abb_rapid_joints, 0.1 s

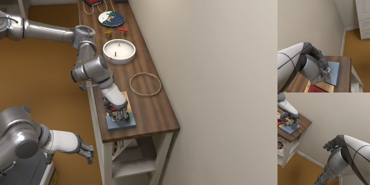R joints 63 77 -35 110 -97 78 -152, 571 -255 203, 0 0 -100, 94 34 0, 104, tips 9 -10 133, 25 112 135, 7 113 135, -11 113 131. L joints 61 40 -54 114 47 -80 51, 653 43 55, -1 0 -100, -89 46 0, 24, tips 15 -31 134, 25 -71 135, 7 -71 135, -11 -44 71. Torso joints 619. Camera 793 -674 995, -5 68 -73, 98 16 8
T_ROB_R: MoveAbsJ [62.9,76.6,-34.8,109.8,-97.3,78.3,-152.2], vmax, fine, tool0;
T_ROB_R: g_MoveTo 103.7;
T_ROB_R: Set_thumb [8.8,-10.0,133.1];
T_ROB_R: Set_index [24.9,112.2,134.9];
T_ROB_R: Set_middle [6.5,112.7,135.3];
T_ROB_R: Set_ring [-11.4,113.1,131.3];
T_ROB_L: MoveAbsJ [60.7,39.5,-54.0,113.9,46.9,-80.5,50.6], vmax, fine, tool0;
T_ROB_L: g_MoveTo 23.7;
T_ROB_L: Set_thumb [15.3,-30.8,133.9];
T_ROB_L: Set_index [25.3,-70.6,135.2];
T_ROB_L: Set_middle [6.5,-70.7,135.2];
T_ROB_L: Set_ring [-10.8,-43.8,71.1];
Set_torso [618.6];

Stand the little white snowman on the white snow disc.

T_ROB_L: MoveAbsJ [59.5,39.1,-54.7,113.6,45.4,-79.5,50.5], vmax, fine, tool0;
T_ROB_L: g_MoveTo 24.0;
T_ROB_L: Set_thumb [15.2,-30.6,133.9];
T_ROB_L: Set_index [25.3,-71.0,134.9];
T_ROB_L: Set_middle [6.5,-70.8,135.2];
T_ROB_L: Set_ring [-10.8,-43.8,71.2];
